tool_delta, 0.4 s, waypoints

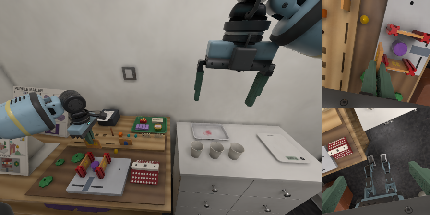R 150 138 259, 0 100 0, 98 0 -21, 110. L -320 425 379, 0 100 1, -6 1 -100, 4. Base. Camera 580, 0 54 84, 100 0 0

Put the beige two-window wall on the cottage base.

R500500500 L520523501499500500496 B500500500
